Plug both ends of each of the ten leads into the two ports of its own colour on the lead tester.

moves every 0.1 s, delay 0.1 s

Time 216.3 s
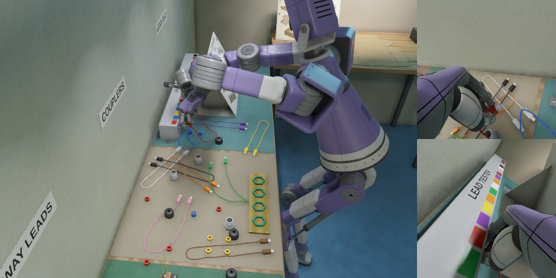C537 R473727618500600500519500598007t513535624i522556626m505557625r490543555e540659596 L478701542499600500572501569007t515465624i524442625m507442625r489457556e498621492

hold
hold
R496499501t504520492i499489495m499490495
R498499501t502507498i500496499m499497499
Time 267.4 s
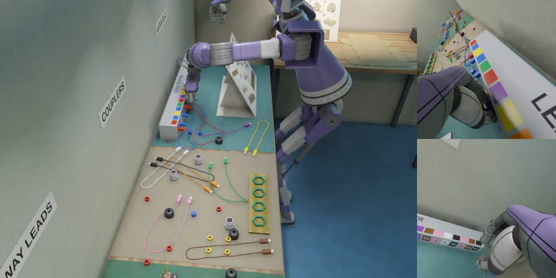C537 R511657714499600501410499543023t515528624i524565625m506566625r490540566e576624765 L475727626501600500511500599005t517465625i521442627m504448622r490460566e512650593

L487499501t503496499m500506497
L486499501t505494498m500507496
L486499501t506492498m500505498
L486499502t507488496m501504498
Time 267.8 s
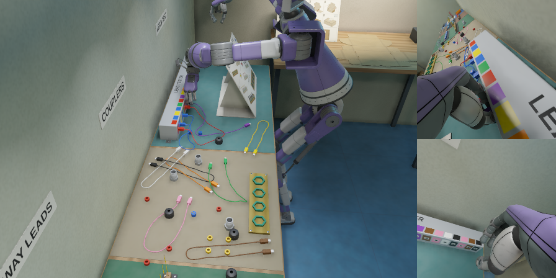C537 R512657714499600501410499543023t515528624i524565625m506566625r490540566e576624765 L475727626502600499511500599005t519466625i521442627m503449622r490460566e512651594

Lt506485495
Lt504483494
hold
L487499501t494501499i502500498m504492503
L489499501t493507499i503493498m503486504
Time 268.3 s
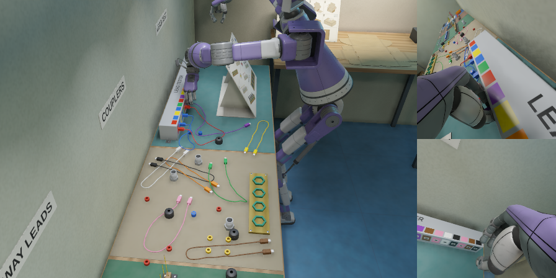C537 R512657714499600501410499543023t515528624i524565625m506566625r490540566e576624765 L475727627502600499511500599005t520464625i521441627m503447622r490460566e512651594

L491499500t493509499i503493497m504483504
L494500499i503495498m504483504
L499499497t500502500m504484504
L502492496t502499500i501500500m505485504e500490493
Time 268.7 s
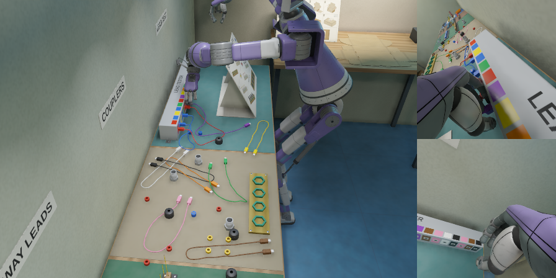C537 R511657715499600500410499544023t515528624i524565625m506566625r490540566e576624765 L475727627500600500511500599023t513472624i525434624m506435625r490460566e512650593

L506484497i499501501m504491502
L509477498i498502501
L509475500m498505499
L506478500m497508499
